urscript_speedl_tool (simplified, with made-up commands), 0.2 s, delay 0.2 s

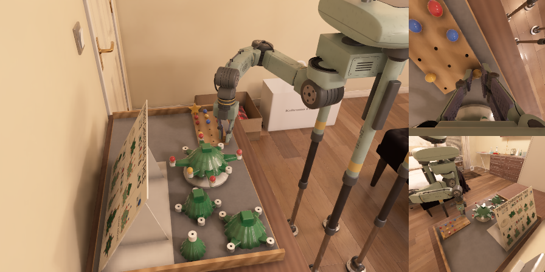R 81 709 977, 0 100 0, 93 0 -36, 18. Base. Camera 756, 0 59 81, 100 0 0

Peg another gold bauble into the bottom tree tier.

speedl(in_tool([-0.005, 0.003, -0.077, 0.00, 0.00, 0.00]), a=5)
rq_move(230)
set_base([0.000, 0.000, 0.00])
